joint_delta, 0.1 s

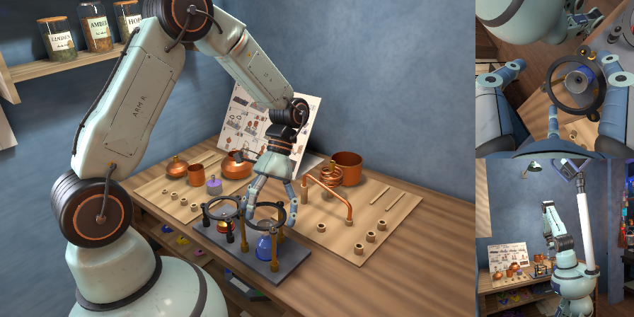R joints 99 36 109 -5 70 -20, -127 -332 945, -10 57 -81, 16 -80 -58, 122, tips 0 -58 148, 69 36 147, -64 32 147. Torso joints 274. Base. Camera -579 149 1472, 64 -59 -49, -71 -70 -8

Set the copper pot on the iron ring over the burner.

R500499500500501500502t500500500i499502500m499505500 B500500500
